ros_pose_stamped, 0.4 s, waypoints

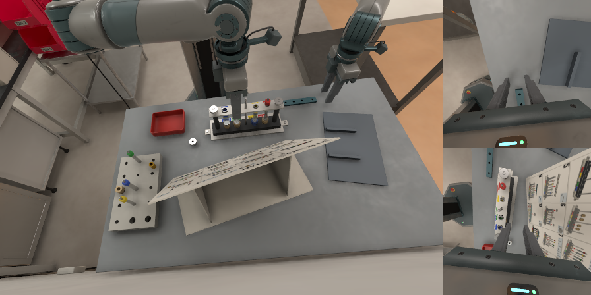R 647 -53 199, 0 0 -100, 97 -25 0, 34. L 591 330 27, 0 0 -100, 97 -25 0, 42. Camera 992 -161 659, -47 6 -88, 32 94 -10
right_pose: {position: {x: 0.6467, y: -0.0534, z: 0.1991}, orientation: {x: 0.790, y: 0.613, z: 0.000, w: 0.003}}
right_gripper: {position: 0.0344}
left_pose: {position: {x: 0.5911, y: 0.3296, z: 0.0272}, orientation: {x: -0.791, y: -0.611, z: 0.001, w: 0.000}}
left_gripper: {position: 0.0425}

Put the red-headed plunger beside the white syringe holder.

right_pose: {position: {x: 0.6191, y: 0.0528, z: 0.1944}, orientation: {x: 0.790, y: 0.613, z: 0.001, w: 0.000}}
left_pose: {position: {x: 0.5911, y: 0.3295, z: 0.0272}, orientation: {x: -0.791, y: -0.612, z: 0.001, w: 0.000}}
